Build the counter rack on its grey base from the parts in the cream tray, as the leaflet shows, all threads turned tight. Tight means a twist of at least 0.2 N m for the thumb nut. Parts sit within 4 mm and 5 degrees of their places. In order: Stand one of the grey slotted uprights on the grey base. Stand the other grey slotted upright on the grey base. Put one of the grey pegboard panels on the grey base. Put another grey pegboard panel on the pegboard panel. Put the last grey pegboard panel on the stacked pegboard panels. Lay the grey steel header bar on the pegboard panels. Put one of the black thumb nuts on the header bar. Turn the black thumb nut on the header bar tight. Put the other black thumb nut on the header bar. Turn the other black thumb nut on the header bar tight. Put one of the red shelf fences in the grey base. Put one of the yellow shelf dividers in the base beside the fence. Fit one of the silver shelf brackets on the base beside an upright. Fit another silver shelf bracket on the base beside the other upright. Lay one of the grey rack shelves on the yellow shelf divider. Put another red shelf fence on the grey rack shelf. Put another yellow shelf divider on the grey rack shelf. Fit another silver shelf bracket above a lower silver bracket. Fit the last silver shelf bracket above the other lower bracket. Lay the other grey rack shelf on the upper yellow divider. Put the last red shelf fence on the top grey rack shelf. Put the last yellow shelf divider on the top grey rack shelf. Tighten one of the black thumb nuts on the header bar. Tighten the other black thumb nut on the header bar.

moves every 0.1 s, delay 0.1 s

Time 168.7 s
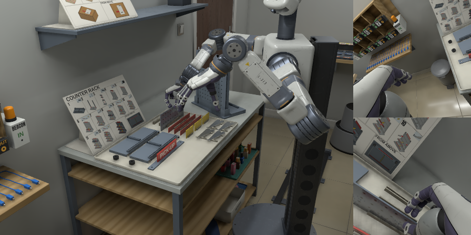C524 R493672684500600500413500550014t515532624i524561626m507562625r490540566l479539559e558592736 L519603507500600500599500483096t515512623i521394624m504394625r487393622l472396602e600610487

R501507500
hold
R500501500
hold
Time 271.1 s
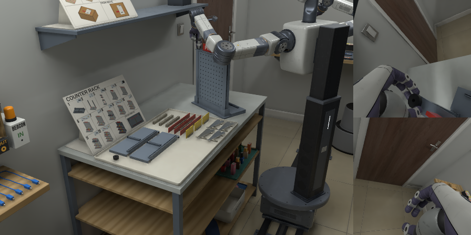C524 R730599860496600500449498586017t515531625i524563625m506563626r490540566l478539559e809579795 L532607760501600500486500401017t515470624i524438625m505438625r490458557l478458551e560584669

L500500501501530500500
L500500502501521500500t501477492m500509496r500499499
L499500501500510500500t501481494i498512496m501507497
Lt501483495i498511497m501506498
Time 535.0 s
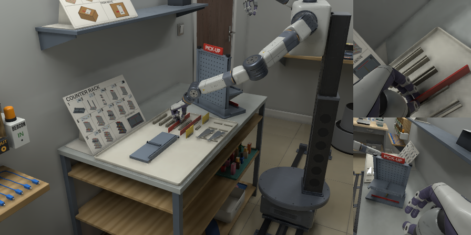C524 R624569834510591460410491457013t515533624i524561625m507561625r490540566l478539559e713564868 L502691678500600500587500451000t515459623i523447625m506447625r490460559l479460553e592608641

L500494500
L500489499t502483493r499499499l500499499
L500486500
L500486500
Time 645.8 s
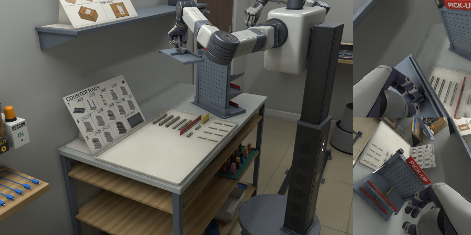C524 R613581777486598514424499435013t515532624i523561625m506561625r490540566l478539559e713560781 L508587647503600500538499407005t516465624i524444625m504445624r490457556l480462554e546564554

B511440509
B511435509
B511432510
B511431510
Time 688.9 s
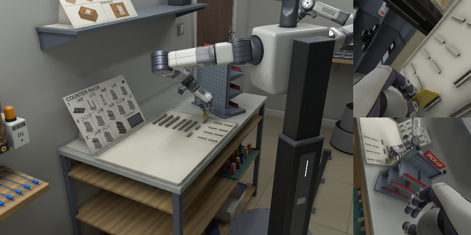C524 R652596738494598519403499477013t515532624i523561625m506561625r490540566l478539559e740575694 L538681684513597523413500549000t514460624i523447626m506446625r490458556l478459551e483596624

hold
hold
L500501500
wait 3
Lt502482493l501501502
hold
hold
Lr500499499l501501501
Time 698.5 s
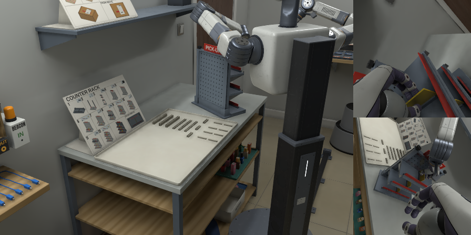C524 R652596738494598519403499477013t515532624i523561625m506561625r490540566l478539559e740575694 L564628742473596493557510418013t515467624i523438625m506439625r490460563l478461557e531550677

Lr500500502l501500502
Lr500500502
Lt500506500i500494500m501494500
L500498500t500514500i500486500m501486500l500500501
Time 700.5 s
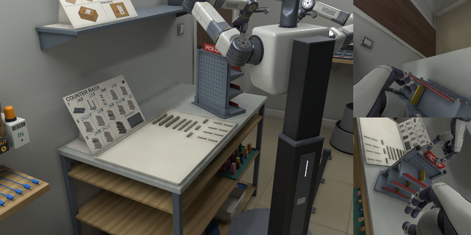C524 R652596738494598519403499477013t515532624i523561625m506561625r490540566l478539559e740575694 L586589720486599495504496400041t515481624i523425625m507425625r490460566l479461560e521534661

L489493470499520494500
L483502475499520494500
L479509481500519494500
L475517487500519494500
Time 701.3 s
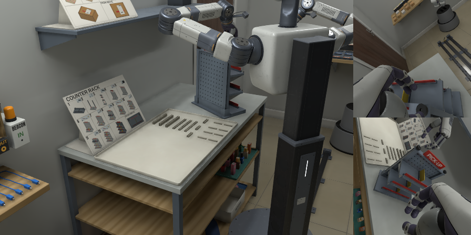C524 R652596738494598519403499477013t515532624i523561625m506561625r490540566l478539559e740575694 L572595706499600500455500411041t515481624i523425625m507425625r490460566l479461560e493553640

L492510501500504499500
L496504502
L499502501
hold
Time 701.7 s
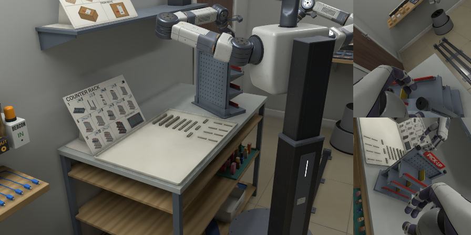C524 R652596738494598519403499477013t515532624i523561625m506561625r490540566l478539559e740575694 L569599707501600500450501413041t515481624i523425625m507425625r490460566l479461560e489558637

hold
L500503500t500498500
L500506500t501492500i500503500m499503500r500500499l500499499
L500511500500500501500t500497500i500501500m499501500r499500500l500499500
L500513500t501491498i500505499m500504499r500500498l500500499
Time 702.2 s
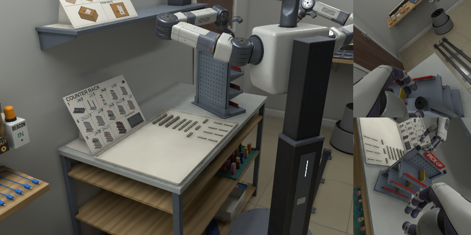C524 R652596738494598519403499477013t515532624i523561625m506561625r490540566l478539559e740575694 L569601707500600500451501413035t515477624i523427625m506427625r490460566l479461559e489558637

L501514499t500499500i500501500m500501500r500500501l500500501
L500513500t500493499i500504500m500504500r500500499l500500499
L500510500t500501501i500499501m500500501r500500501l500500501
L500506500t500493499i500504499m500504499r500500498l501500499
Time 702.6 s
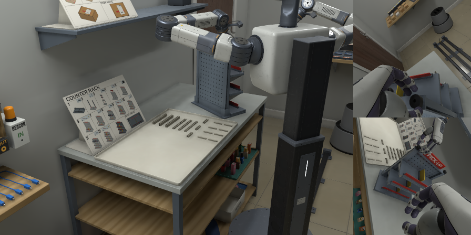C524 R652596738494598519403499477013t515532624i523561625m506561625r490540566l478539559e740575694 L569606707500600500450500413027t516472623i523430625m506430625r490460565l478461559e489560638

Lt499506501i500499500m500499500r500500501l501500501
L500501500t499507501
Lt500509501m500498501
Lt500503500
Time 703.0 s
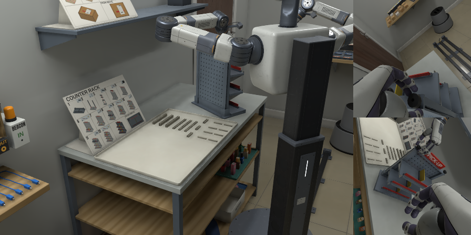C524 R652596738494598519403499477013t515532624i523561625m506561625r490540566l478539559e740575694 L569607707500600500450500413033t515477624i523430625m506429625r490460566l479461560e489561638

Lt500499500
Lt500498500
hold
hold
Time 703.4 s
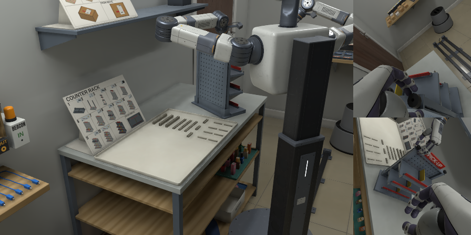C524 R652596738494598519403499477013t515532624i523561625m506561625r490540566l478539559e740575694 L569607707500600500450500413034t515478624i523429625m506429625r490460566l479461560e489561638

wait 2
L500500500500499500500t500498500i500502500m500502500
L501500500500498500500t500495499i500501500r500500499l500500499
L501500500500498500500t500499500i500501500r500501500l500501500
L501500500500497500500r500501500
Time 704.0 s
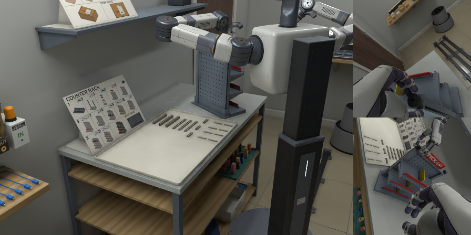C524 R652596738494598519403499477013t515532624i523561625m506561625r490540566l478539559e740575694 L569607707500600500452500412030t515476624i523430625m506430625r490460566l479461560e489561638

L501500500500493500500r500500501
L501500500500489500500r500499500l500499500
L501500500500486500500
L500500500500486500500
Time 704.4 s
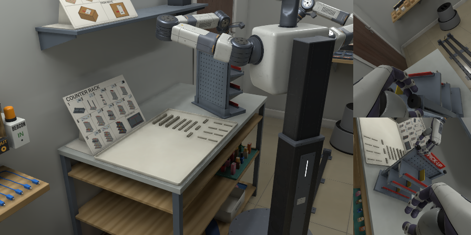C524 R652596738494598519403499477013t515532624i523561625m506561625r490540566l478539559e740575694 L569607707500600500460500409030t515476624i523430625m506431625r490460566l479461560e490560639

L500500501500491500500e503492502
hold
L500500500
hold
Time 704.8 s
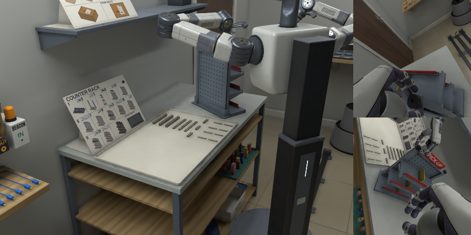C524 R652596738494598519403499477013t515532624i523561625m506561625r490540566l478539559e740575694 L570607707500600500472500404030t515476624i523430625m506431625r490459566l479461560e491557640

hold
Lt500495500i500504500m500505500
hold
Lt500495500i500504500m500505500
Lt500500499i500504500m500505500
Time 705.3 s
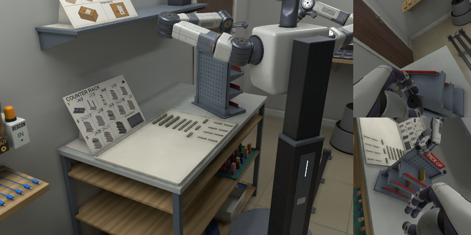C524 R652596738494598519403499477013t515532624i523561625m506561625r490540566l478539559e740575694 L570607707500600500472500404023t515472625i523434625m506435625r490459566l479461560e491557640

Lt500501500i500504500m500501500
Li500504501
Li500504500m500499499
Li500506500
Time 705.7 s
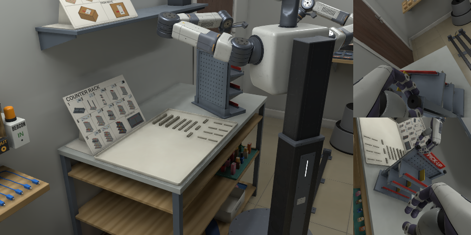C524 R652596738494598519403499477013t515532624i523561625m506561625r490540566l478539559e740575694 L570607707500600500471500404022t515474625i523438626m506436626r490459566l479461560e491557640

Lt501493499i500504499m500504499
L500500500500501500500t501484496i499507497m500508498r500500497l500500498
Lt502482495i499508497m500508498l501500497
Lt502480493i498510496m499509496r500500497
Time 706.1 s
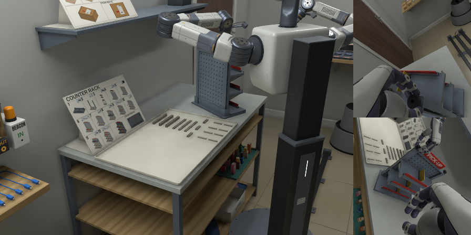C524 R652596738494598519403499477013t515532624i523561625m506561625r490540566l478539559e740575694 L570607707500600500471500404018t515472624i524440625m506437625r490459565l478461559e491557640

L500500499500501500500t502477492i498511495m499511495r500500497l501499497
L500500500500503500500t502476492i497512495m499512495r500500497
L499500500500506500500r500500497l500500498
L499500500500509500500i498512496r500500497l500500498
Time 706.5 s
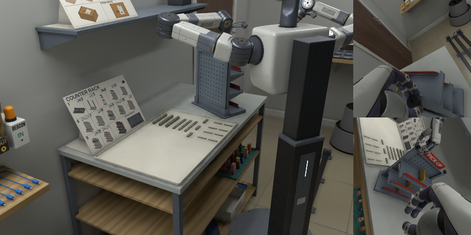C524 R652596738494598519403499477013t515532624i523561625m506561625r490540566l478539559e740575694 L570607707500600500468500405017t516471624i523440625m506438625r490459561l479460555e491558640

L499500500500511500500l500500498
L500500500500512500500t500477492r500499497l500499498
L500500500500512500500t499475491i498513495l500499498
L500500500500511500500t499472489i497515494m500512494
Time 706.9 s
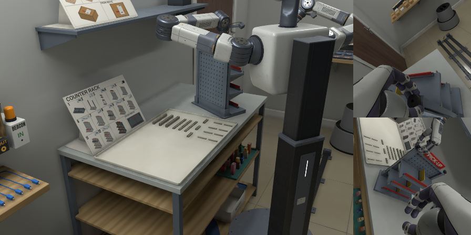C524 R652596738494598519403499477013t515532624i523561625m506561625r490540566l478539559e740575694 L569607707500600500455500411017t518471624i524439625m505438625r490459558l479459553e490560638

L500500500500511500500t499469486i497517493m500514493r499499499l500499499
L500500499500512500500t498467486i497518493m500514493
L500500500500511500500t497468486r500499499
L500500500500508499500t496469486r500499499
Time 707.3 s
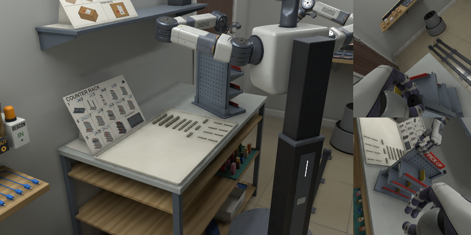C524 R652596738494598519403499477013t515532624i523561625m506561625r490540566l478539559e740575694 L569607707499600500442500419016t520470624i523439625m505439624r490458556l478458551e489562638

L500500500500505500500
L500500500500504500500
L500500500500504500500t494469486i498519492
L500500500500504500500
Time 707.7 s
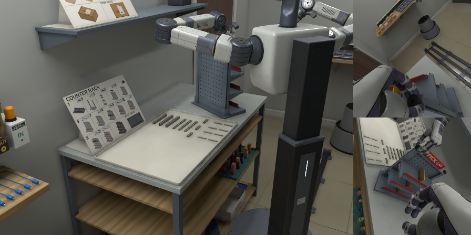C524 R652596738494598519403499477013t515532624i523561625m506561625r490540566l478539559e740575694 L569607707500600500436500423016t520470624i523439626m505439624r490457556l478458551e488563638

L500499500500504500500
L500499500500505500500
L500500500500505500500t493469486i496517493
L500500500500505500500
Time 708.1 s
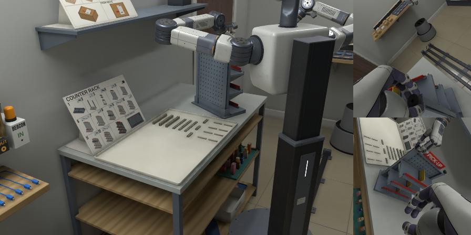C524 R652596738494598519403499477013t515532624i523561625m506561625r490540566l478539559e740575694 L569607707500600500432500426016t519470624i524439625m505439624r490457556l478458551e488564638

L500500500500504500500
L500500500500504500500
L499500500500504500500t492469486i499519492
L499499500500505500500
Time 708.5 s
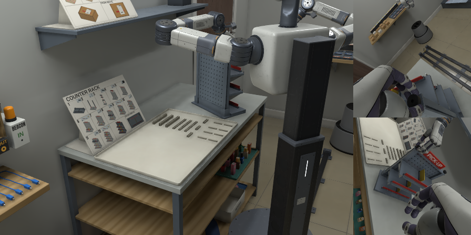C524 R652596738494598519403499477013t515532624i523561625m506561625r490540566l478539559e740575694 L570607707500600500429500430016t519470624i522439625m505439624r490457556l478458551e488565638

L500499500500505500500t491469486i498518493
L500499501500505500500i496514495m500515493e501498501
L499499501500504500500
L499499501500504500500
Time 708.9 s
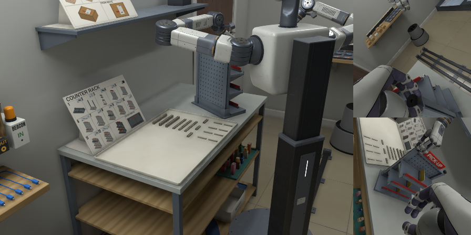C524 R652596738494598519403499477013t515532624i523561625m506561625r490540566l478539559e740575694 L570607706500600500425500434014t517469624i526442625m505438625r490457556l478458551e488565638

L499500501500506500500t492470486m501516492
L499500501500509500500
L499500501500510500500
L500499501500508500500
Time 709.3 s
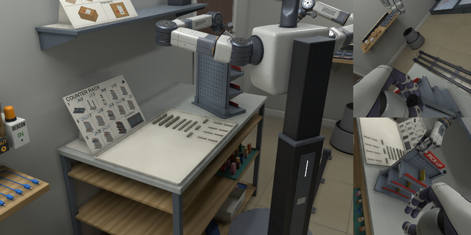C524 R652596738494598519403499477013t515532624i523561625m506561625r490540566l478539559e740575694 L569607706500600500420500440014t518469624i526442625m505438625r490457556l478458551e488566639

L500500501500506500500t491470486
L499500501500505500500
L499499501500505500500
L500499501500505500500
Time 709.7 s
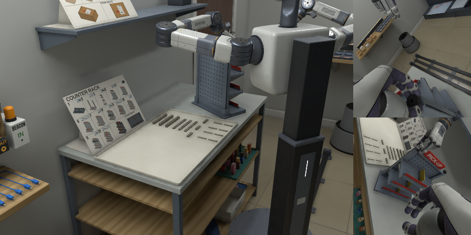C524 R652596738494598519403499477013t515532624i523561625m506561625r490540566l478539559e740575694 L569607706500600500416500446014t518469624i526442625m505438625r490457556l478458551e488567640

L500500501500505500500t490470486
L500500500500499500500
hold
hold
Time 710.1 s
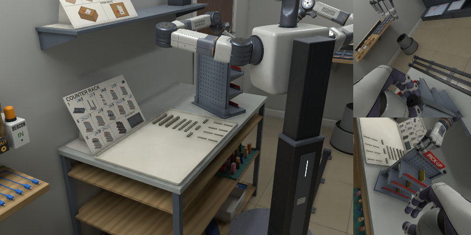C524 R652596738494598519403499477013t515532624i523561625m506561625r490540566l478539559e740575694 L569607706500600500415500447014t517469624i526442625m505438625r490457556l478458551e488568640

L499500501
hold
Lt496478492i497510496m501514494
Lt497492498i499504499m500505498
Lt500501500i500499500m500499500
Lt499503500i500497500m499496500
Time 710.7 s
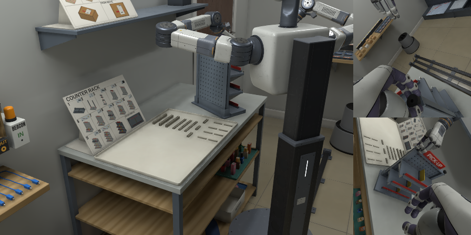C524 R652596738494598519403499477013t515532624i523561625m506561625r490540566l478539559e740575694 L569607706500600500416500446015t518470624i526441625m506438625r490457556l478458551e488568640

Lt498504500i500495500m500495500
Lt497507500i500489500m500492500r500500503l501502503
Lt498505500i500489499m501494500r500501504l500501503
Li498494500m501498500r500502507l500502505
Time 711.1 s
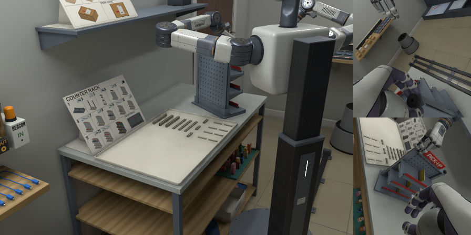C524 R652596738494598519403499477013t515532624i523561625m506561625r490540566l478539559e740575694 L569607706500600500415500447026t517474624i526435625m505432625r490457556l478459552e488568640

Lt499500500i498499500r500501504l500501503
Lr500500504
Li499501500r500500502l501500502
Lr500500502
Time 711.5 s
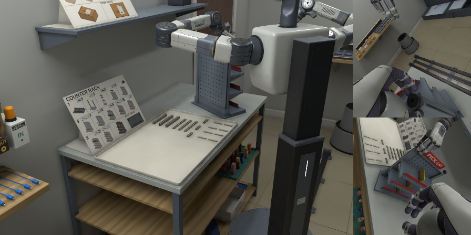C524 R652596738494598519403499477013t515532624i523561625m506561625r490540566l478539559e740575694 L569607707500600500415500447033t515477624i524429625m506429625r490459563l478460556e488568640

Lr500500502
Ll500500502
L500499500r500501501
L500496500
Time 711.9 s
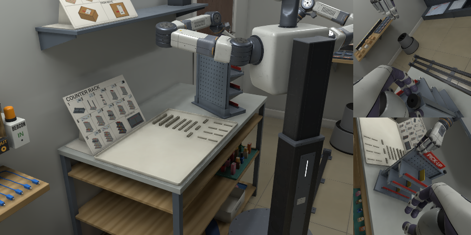C524 R652596738494598519403499477013t515532624i523561625m506561625r490540566l478539559e740575694 L569607707500600500415500447032t515477624i524429625m506429625r490459566l479461559e488568640

L500491500
L500486500
L500480501
L499475502
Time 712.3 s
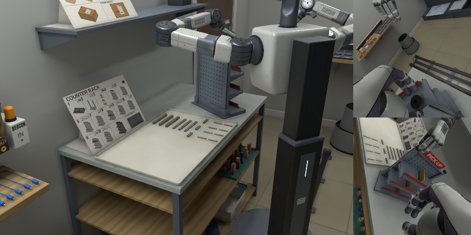C524 R652596738494598519403499477013t515532624i523561625m506561625r490540566l478539559e740575694 L569603707500600500415500447032t515477624i524429625m506429625r490460566l478461560e489567640

L497470504500498500500
L494466506500497500500e504483500
L492461508e506481502
L492458510e507482504
